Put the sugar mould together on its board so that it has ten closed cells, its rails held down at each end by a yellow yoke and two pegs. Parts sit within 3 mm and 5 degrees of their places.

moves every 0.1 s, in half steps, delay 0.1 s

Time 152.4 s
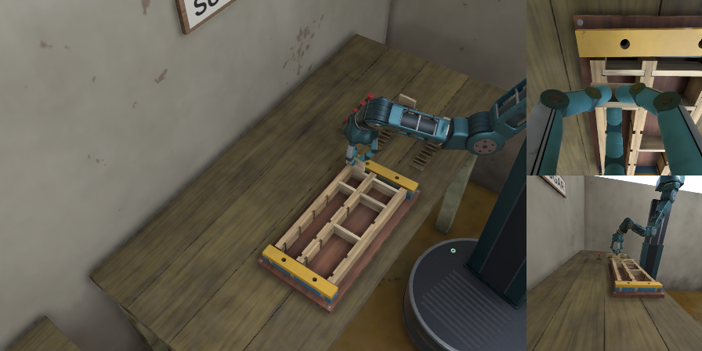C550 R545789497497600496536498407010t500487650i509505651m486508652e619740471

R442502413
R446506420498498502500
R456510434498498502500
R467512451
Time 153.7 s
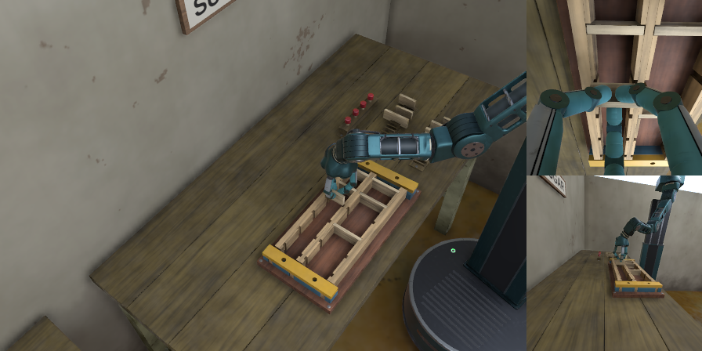C550 R529793473495600493536495407010t500487650i509505651m486508652e605731461

R500510500
R500510500
R500510500
R502508500
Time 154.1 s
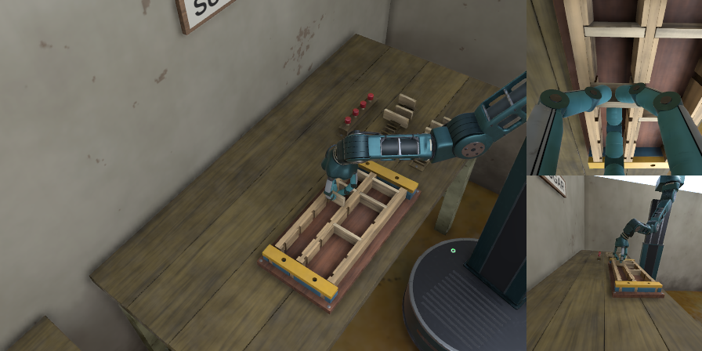C550 R529795473494600493536495407010t500487650i509505651m486508652e605731461

hold
R500500500
hold
R500502500
R502512500
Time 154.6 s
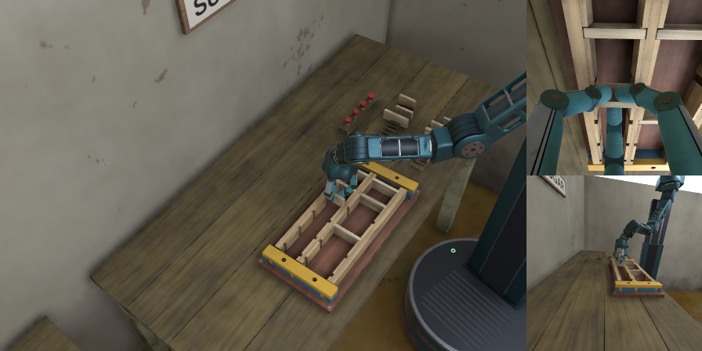C550 R529796473494600493536495407010t500487650i509505651m486508652e605731462

R502522498
R502526498
R500522500
R500518500
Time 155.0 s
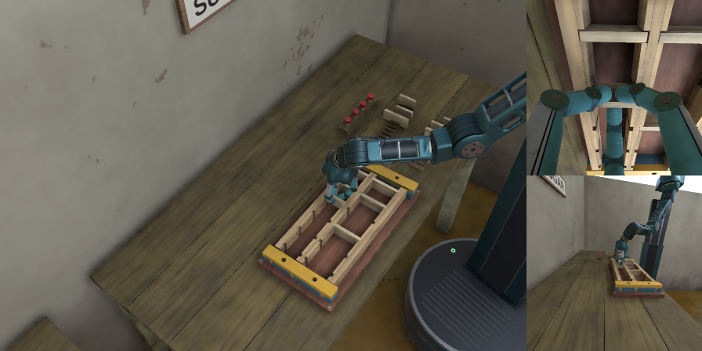C550 R530799473494600493536495407010t500488650i509505651m486508652e605731461

R500512500
R500506500
hold
hold
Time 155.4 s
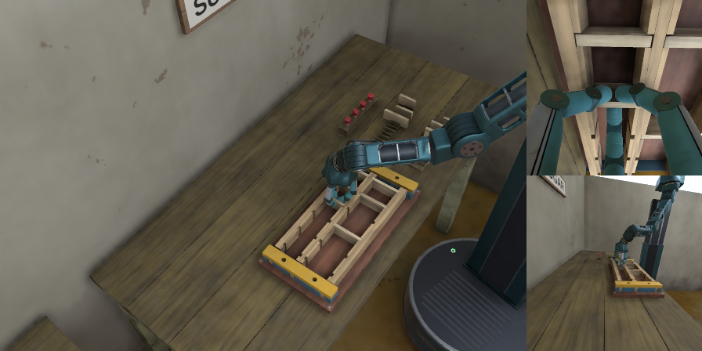C550 R530802473495600493536495407010t500488650i509505651m486508652e604731461

hold
Rt500499500i497498498m507496496
R500498500t500494502i505503500m500500499
Rt500490503i510506502m495503500
Rt500491503i510506502m494503501
Ri508505502m495503501
Ri508505502
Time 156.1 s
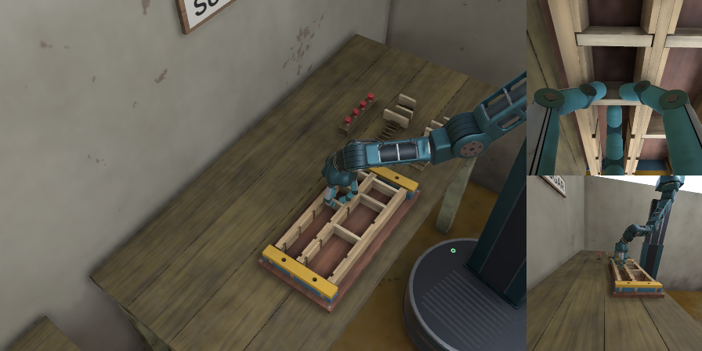C550 R529802473494600493536495407022t500480652i515508651m482510652e604730461

Rt500497500i508505502m499500500
Rt500496501i509505503
R502498500t500496501i509505503
R504494501t500496501i510506503
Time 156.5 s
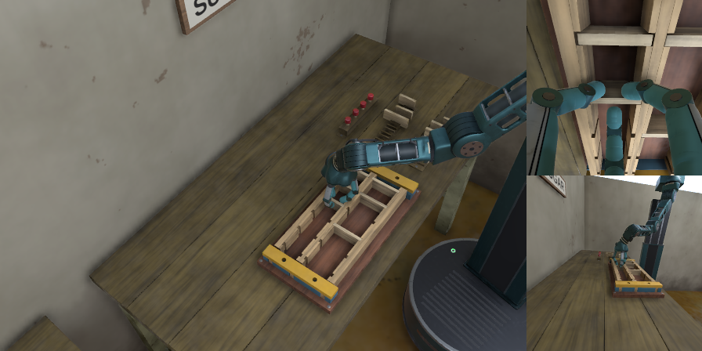C550 R529802473494600493536495407025t500479652i516509651m480512653e604730461

R506484503t500496501
R508476510i509505503
R522470531502500500500
R540472557t500501500i498499500
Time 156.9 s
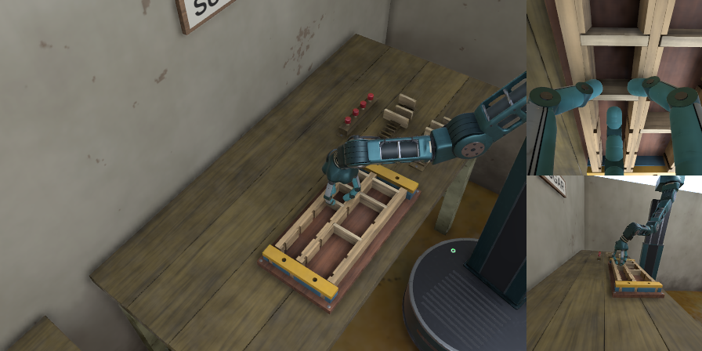C550 R530799474495600493536495407034t500475653i524514653m480511653e606732462

R552482577502500498500t500502500i494497499
R558492587
R560498589i496498499
R560502589502502498500
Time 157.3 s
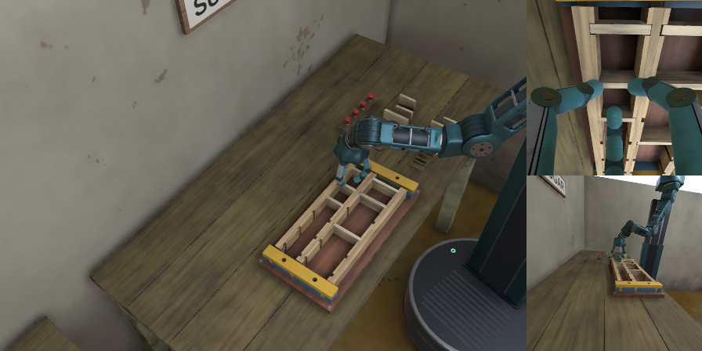C550 R540795489495600494536496407031t500477653i522513653m480511653e615738468

R560502589
R560500589503500496500
R560500589503500496500
R560500589
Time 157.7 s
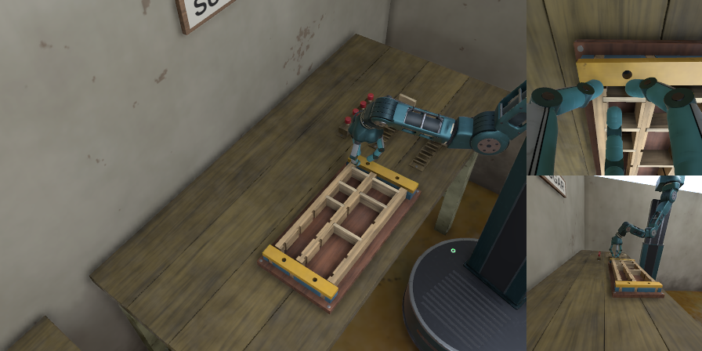C550 R553795508496600495536497407030t500477653i520512653m480511653e624742473

R560502587502502498500
R560500589
R560500589502502498500
R560500589504502499500
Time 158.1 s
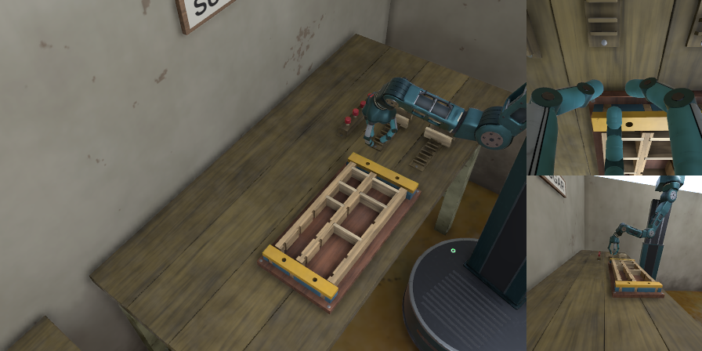C550 R566795528497600496535498406030t500477653i520512653m480511653e630743479

R560500587505500497500
R560502587
R558506587502502498500
R555510582502502498500
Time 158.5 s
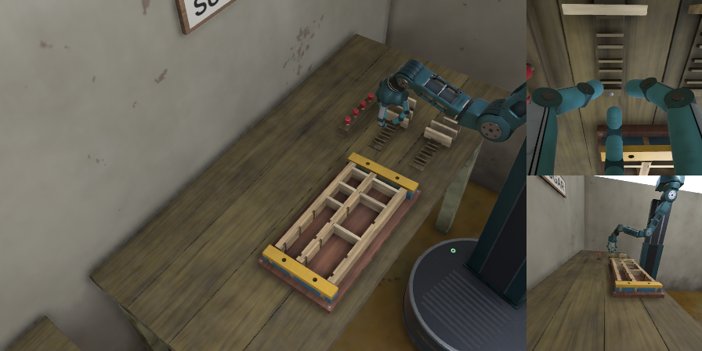C550 R579795547499600498535499406030t500477653i520512653m480511653e634743486

R544518566
R531524549502500498500
R519526526
R508520512
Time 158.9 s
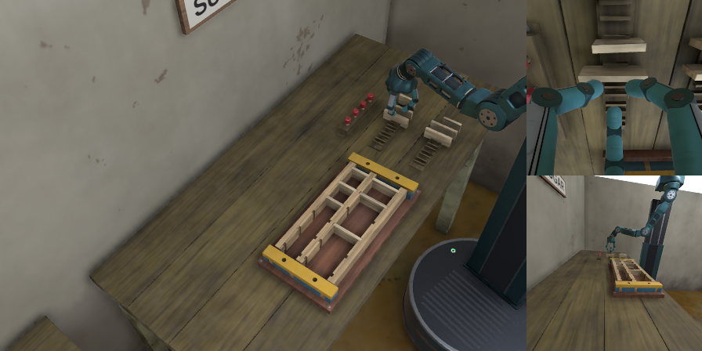C550 R589799561500600499534499406030t500477653i520512653m480511653e635741493

R504510503
hold
hold
hold
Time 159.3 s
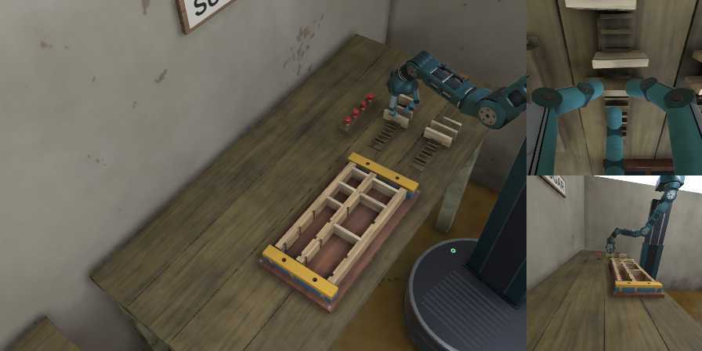C550 R590801563500600500534500406030t500477653i520512653m480511653e635740493

R498506500
R498512500
R498518500
R500522500
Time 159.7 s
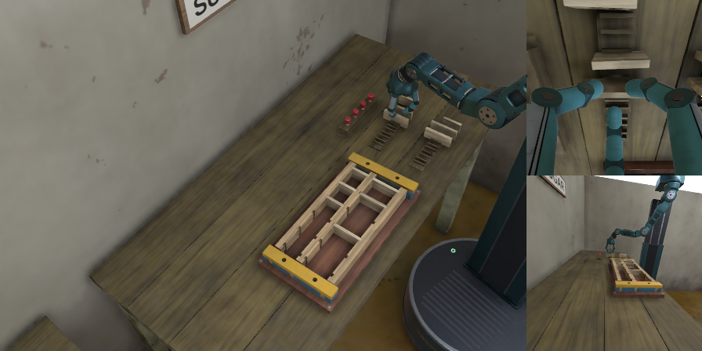C550 R590803563500600500534500406030t500477653i520512653m480511653e635740494

R500520500
R500514500
hold
hold
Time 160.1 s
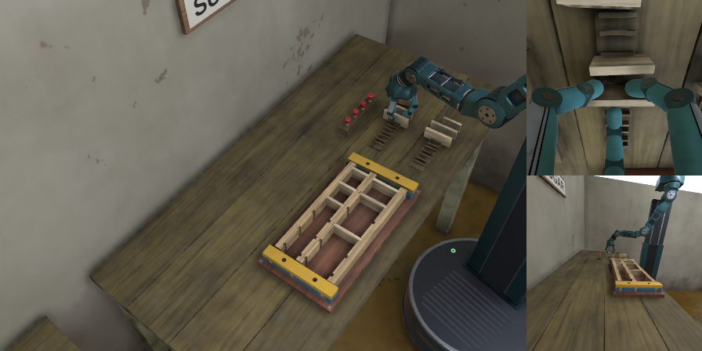C550 R590807563500600500534500406030t500477653i520512653m480511653e635740494

hold
R500500500t500506500i495497500m505497500
hold
Rt500506500i495497500m505497500
Rt500502499i498499499m502499499
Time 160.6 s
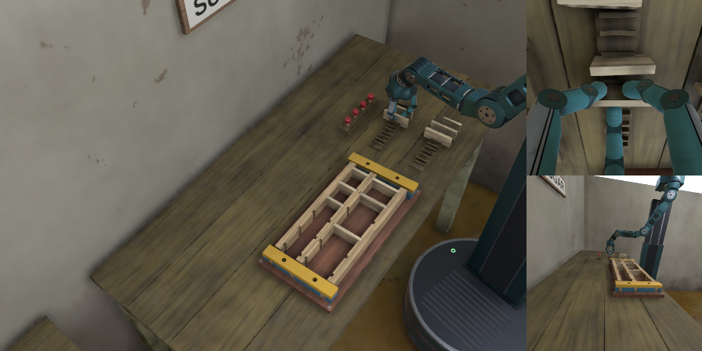C550 R590807563500600500534500406021t500482653i516509653m484509653e635740494

Rt500505498i494497497m506497497
Rt500502500i497499500m502499500
Rt500502499i497498499m503498499
Rt500504498i494497498m507496497
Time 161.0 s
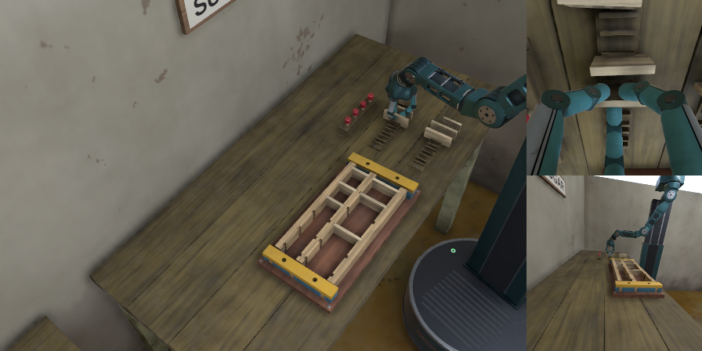C550 R590807563500600500534500406015t500485652i513508652m486508653e635740494

Rt500508496i491495495m511493494
Rt500507497i491495495
R500496500
R500488500
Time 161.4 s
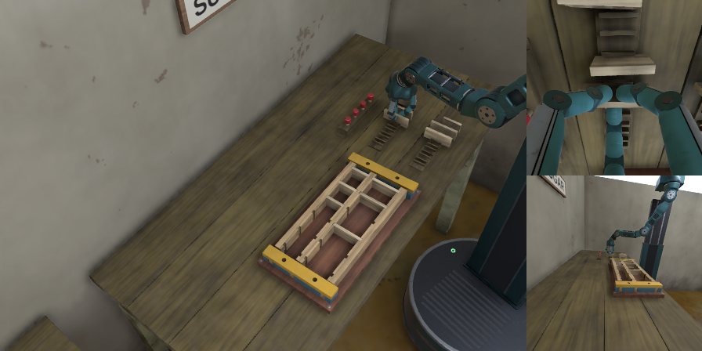C550 R590807563500600500534500406010t500488651i510506651m486508652e635740494

R500476500
R500460500i494497497m510494495
R502452498
R500452498
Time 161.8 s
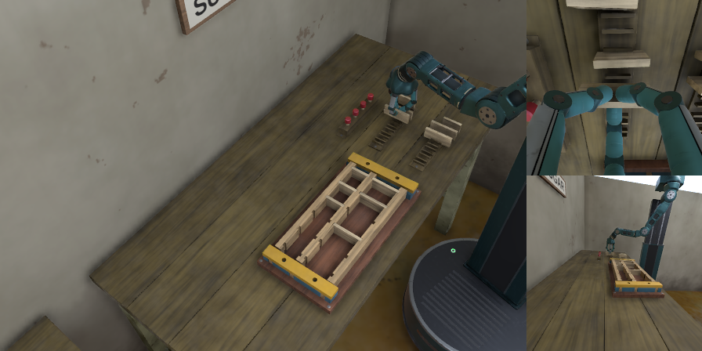C550 R590801563500600500534500406009t500489651i510506650m486508652e635740494

R500462500
R500474502
R500486502t500503498i495497497m509495495
R500494500
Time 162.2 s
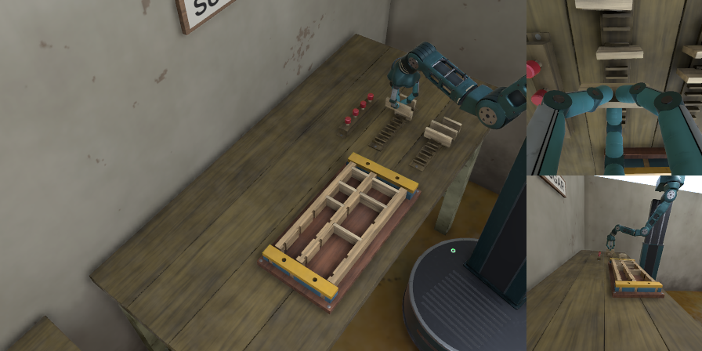C550 R590793563500600500534500406009t500489651i510506650m486508652e635740493

hold
Rm510494495
Rt500504498i494497496m511494494
R499494496
R496484489
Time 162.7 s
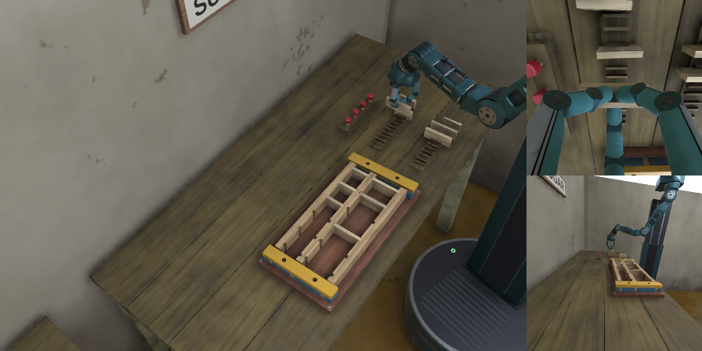C550 R590793563500600500534500406009t500489650i509505650m486508652e635740494

R486480469
R475482442
R465486418498500502500
R460492404
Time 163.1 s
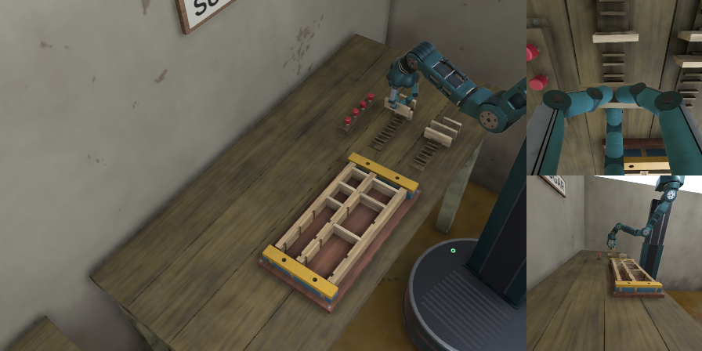C550 R587790557500600500534500406009t500489650i509505650m486508652e635742490

R457498398498500502500
R457500398498500502500
R456500400498500502500
R456502400496500501500
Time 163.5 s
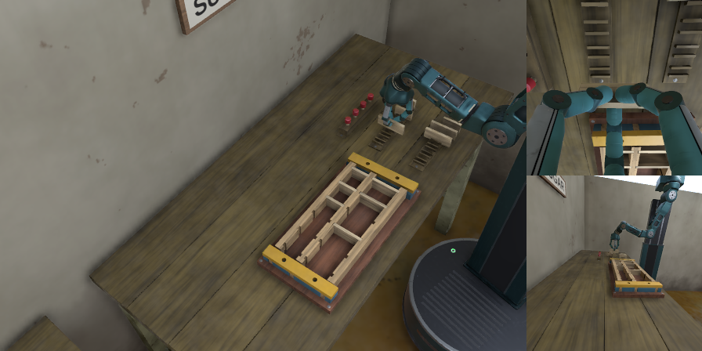C550 R578789535498600499534499406009t500489650i509505650m486508652e636745479

R456502400495500503500
R456500400
R456498400498500502500
R456500400498500502500
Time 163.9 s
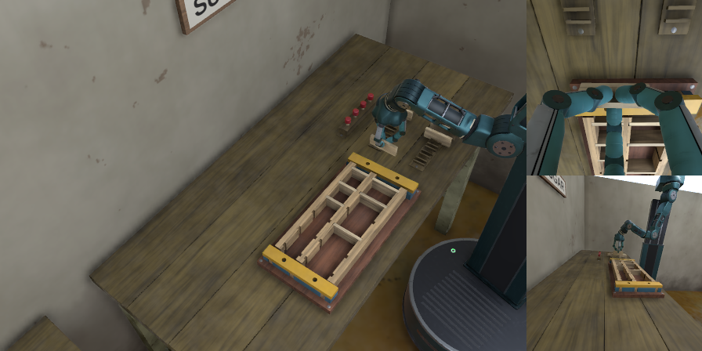C550 R569789513497600497534498406009t500489650i509505650m486508652e635746472

R456500400496500501500
R456500400496500501500
R456500400
R458500400498500502500
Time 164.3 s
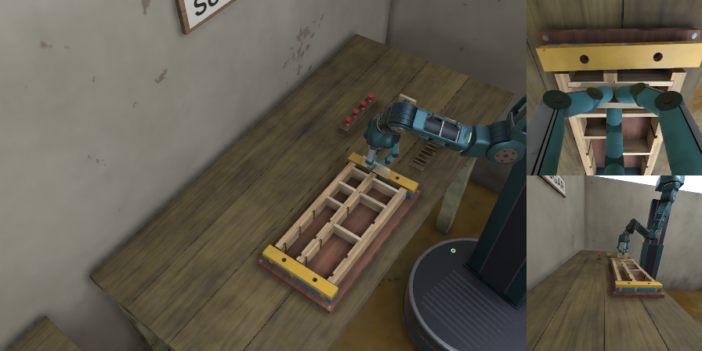C550 R560789492496600495534497406009t500489650i509505650m486508652e631745467

R458502402495500503500
R458504404
R464508415498498502500
R472512433
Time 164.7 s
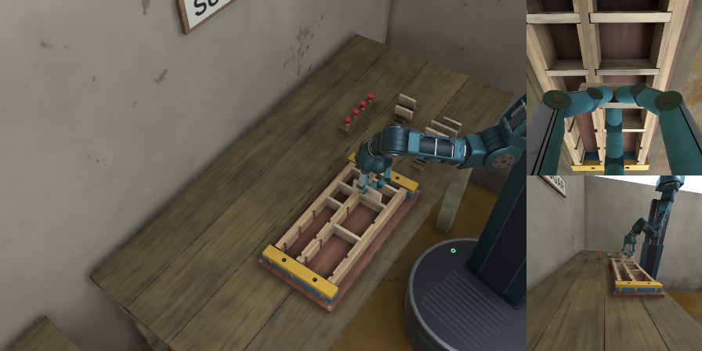C550 R551789470495600494534496406009t500489650i509505650m486508652e624743460

R480514455498500502500
R489512475
R496510489
R499506496
